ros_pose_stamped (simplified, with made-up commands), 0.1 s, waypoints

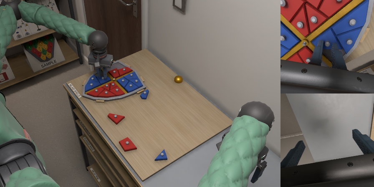R 622 -581 272, 0 0 -100, 0 100 0, 110. L 617 232 61, 0 0 -100, -62 79 0, 20. Base. Camera 82 -834 1084, 42 58 -70, 81 -59 -1
right_pose: {position: {x: 0.6217, y: -0.5813, z: 0.2718}, orientation: {x: 0.000, y: 1.000, z: -0.001, w: 0.001}}
right_gripper: {position: 0.1100}
left_pose: {position: {x: 0.6167, y: 0.2318, z: 0.0606}, orientation: {x: -0.326, y: 0.945, z: 0.000, w: 0.000}}
left_gripper: {position: 0.0196}
base: {forward: 0.0000, left: 0.0000, turn_left: 0.000}

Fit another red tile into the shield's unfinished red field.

right_pose: {position: {x: 0.6220, y: -0.5819, z: 0.2717}, orientation: {x: 0.000, y: 1.000, z: 0.001, w: 0.000}}
left_pose: {position: {x: 0.5983, y: 0.1724, z: 0.0740}, orientation: {x: -0.322, y: 0.947, z: 0.002, w: 0.001}}
left_gripper: {position: 0.0246}
